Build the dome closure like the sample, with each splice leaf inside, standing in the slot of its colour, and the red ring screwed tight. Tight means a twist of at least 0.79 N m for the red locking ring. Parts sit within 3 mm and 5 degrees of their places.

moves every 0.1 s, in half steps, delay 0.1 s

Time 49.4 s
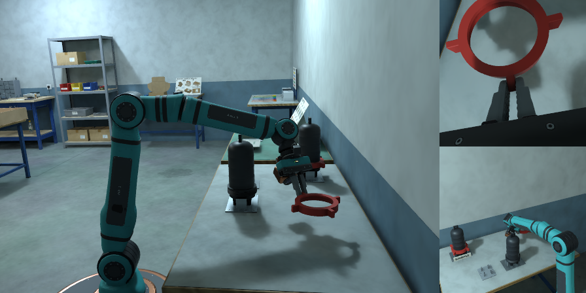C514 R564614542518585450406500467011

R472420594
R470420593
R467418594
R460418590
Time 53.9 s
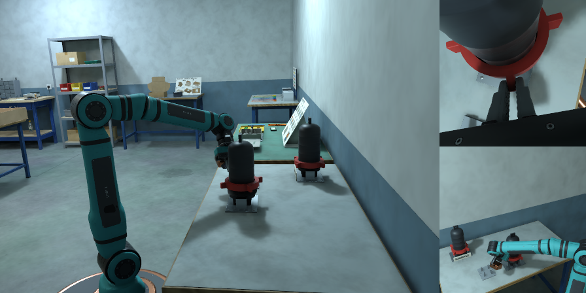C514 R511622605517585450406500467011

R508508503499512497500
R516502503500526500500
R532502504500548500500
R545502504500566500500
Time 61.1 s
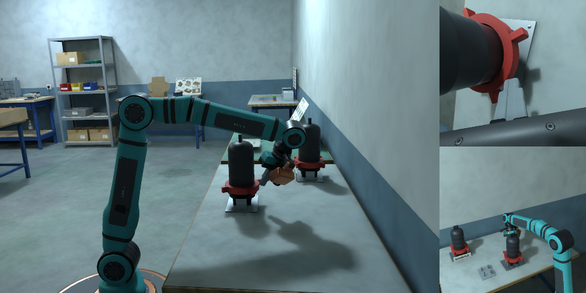C514 R534623574458586530589533530000

R425510447537518447500
R414502459529518438500
R410500479515518436500
R411498493503516436500
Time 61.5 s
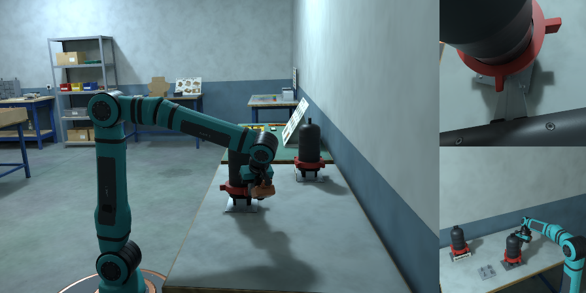C514 R520624567494586551597493523000

R416498509490516440500
R421498526479516444500
R427498539471516450500
R439498548465514459500
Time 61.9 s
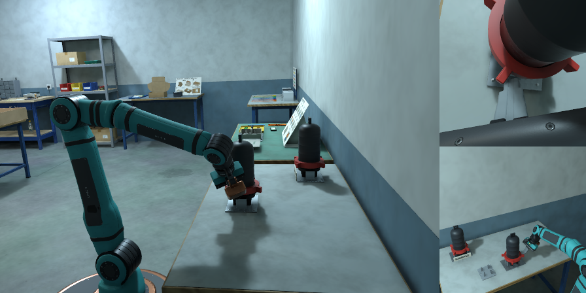C514 R506625570530586541591461516000

R451498550461512465500
R465498551462510473500
R477496546468510477500
R486496536477508485500
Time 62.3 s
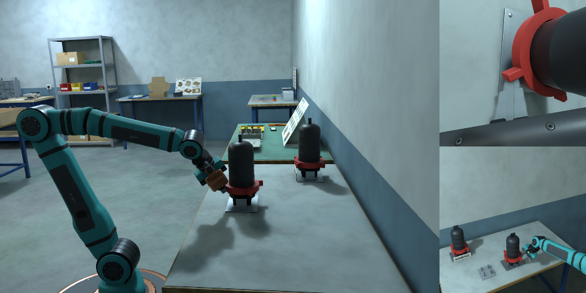C514 R499625578548586518584449520000

R495496523488504491500
hold
R499498504
hold
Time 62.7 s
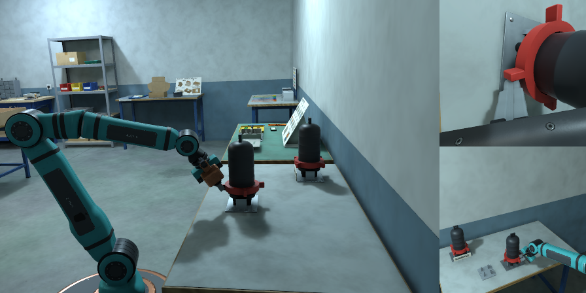C514 R498624581552585513582447521000

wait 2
R495498513489502493500
R491500527478506488500
R492500539471508484500
R494500542467510484500
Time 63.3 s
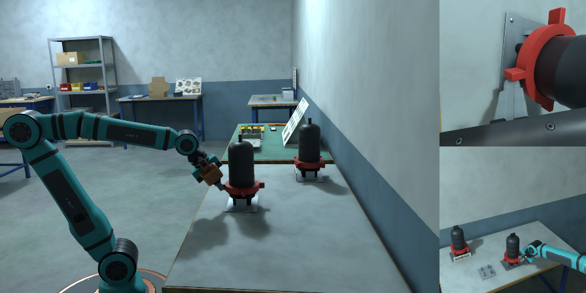C514 R497625584556583504580445523000

R501498544464510487500
R506498546461512491500
R513498547457514495500
R524500550451516505500
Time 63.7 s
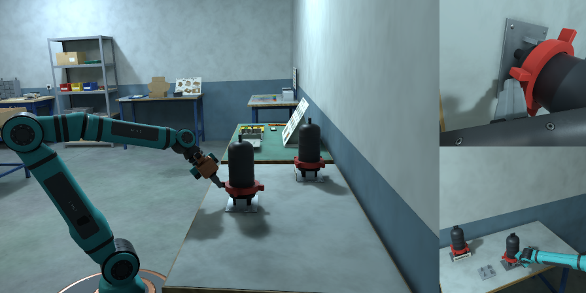C514 R498624591561577481578445530000

R532500554444520516500
R540502554445524529500
R547502548451526542500
R553502539459526552500
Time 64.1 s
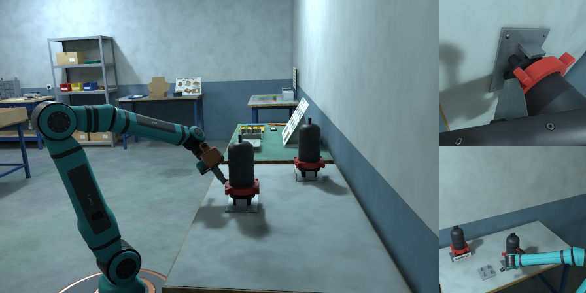C514 R503624600549571450587465535000

R561502532467528562500
R566500523476528570500
R574500512490530576500
R577500499502532581500
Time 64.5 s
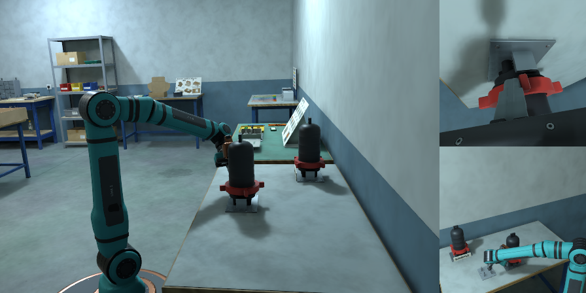C514 R514625606510571430597507522000

R579500483523532578500
R576498469540530571500
R565476459552526552500
R553448455557522536500
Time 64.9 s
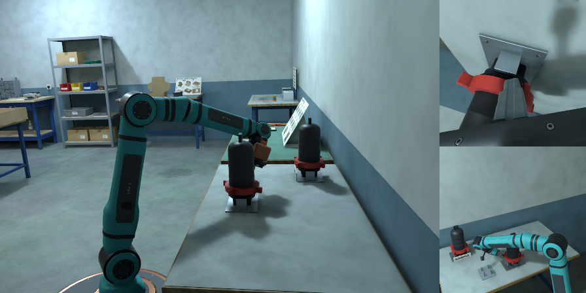C514 R528625603463574444586549509000

R538432446562520519500
R529436435565520509500
R522460423569520502500
R516484414568518498500
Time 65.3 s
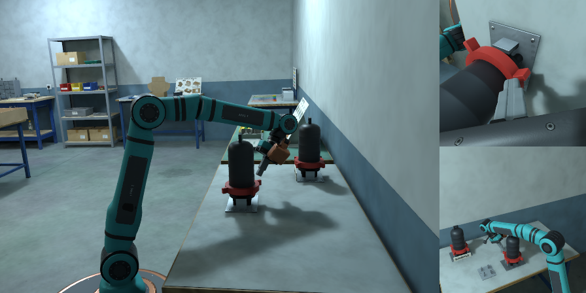C514 R535615593448584481582555519000

R503518414564516491500
R489548422556516487500
R471560432549516478500
R457552435546516469500
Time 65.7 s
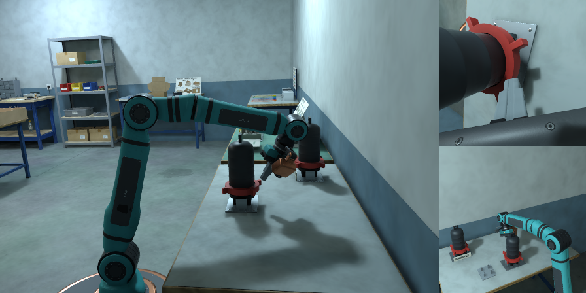C514 R536619578453586520586541529000

R438532441543516455500
R424514449537516445500
R414502466526518439500
R410498480513518435500
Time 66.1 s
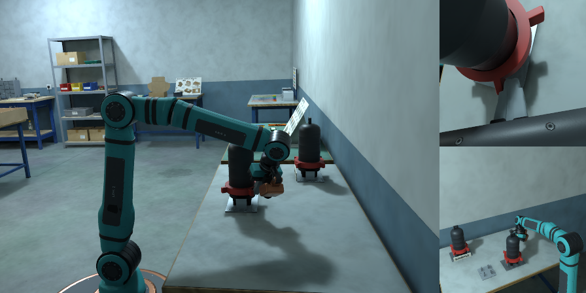C514 R525625568480586547596507527000

R412498495498516437500
R415498511487516440500
R423498527479514445500
R429498542468516451500
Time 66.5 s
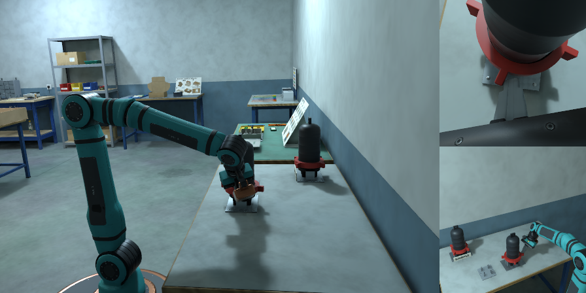C514 R510625568519586547594470517000

R438498550463514457500
R453496547465512467500
R470496539471508478500
R483496531478506487500
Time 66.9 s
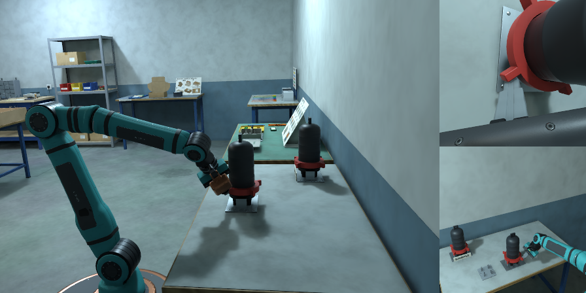C514 R500625575544586526585451518000

R490498529484506490500
R492498525486504491500
R495498523488504491500
hold
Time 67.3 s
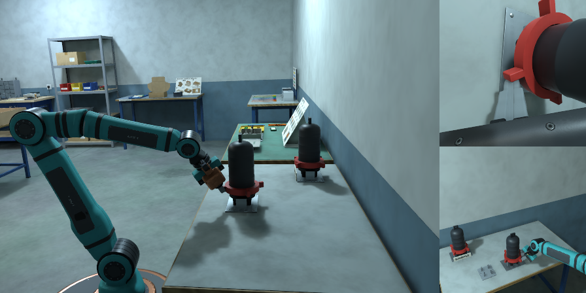C514 R499625579551585514582447520000

hold
hold
R497498514
hold
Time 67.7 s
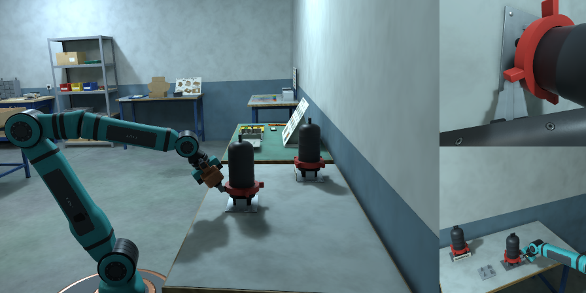C514 R498625579553584511582446521000

R494490507
R486468488507496504500
R476438471511494505500
R464406464515494508500
R461396468514494510540
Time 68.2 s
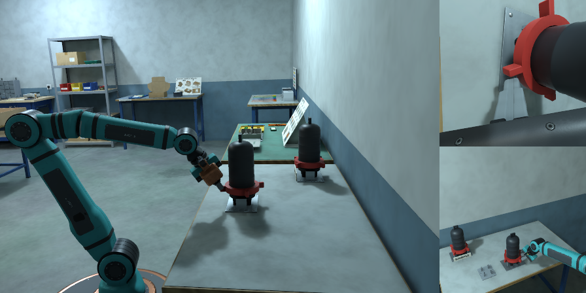C514 R496619577551585515582447520000

R462402478512496509540
R469422484509496506540
R481454492503498503529
hold
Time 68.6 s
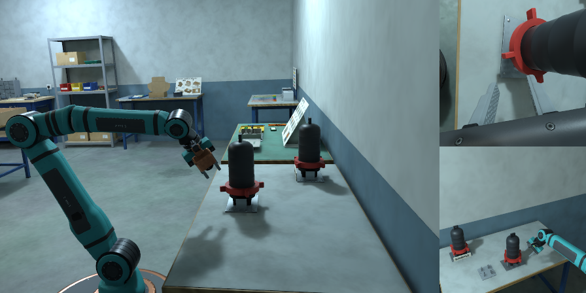C514 R489602573547586522584449519059

hold
hold
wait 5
R502500502
hold
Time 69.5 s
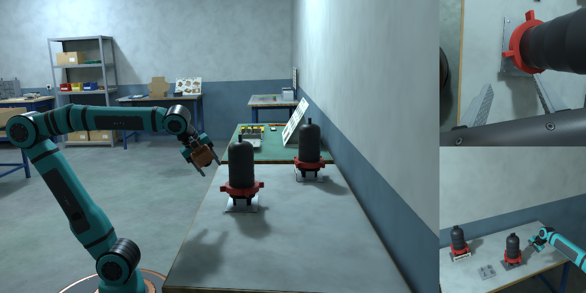C514 R489601572546586522584449519060

hold
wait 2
R498498498
hold
hold
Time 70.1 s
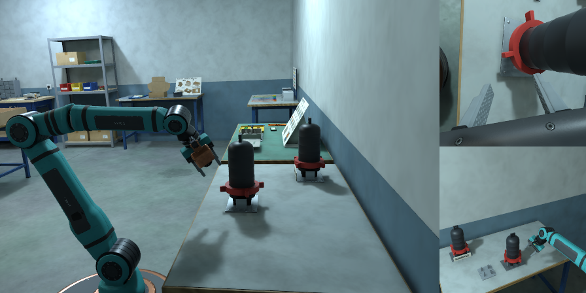C514 R489601572546586522584450519060

hold
hold
hold
hold
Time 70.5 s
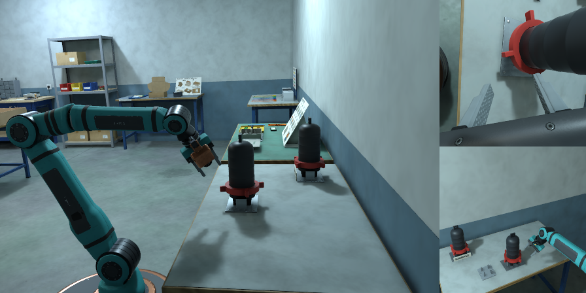C514 R489601572546586522584449519060

hold
hold
hold
hold
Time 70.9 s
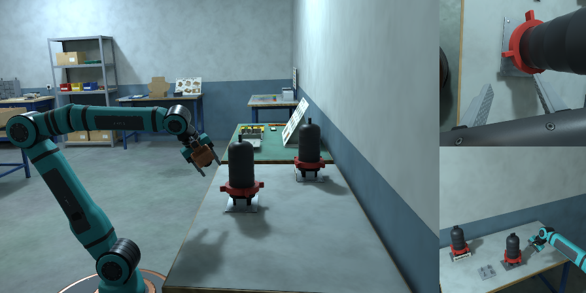C514 R489601572546586522584449519060

done
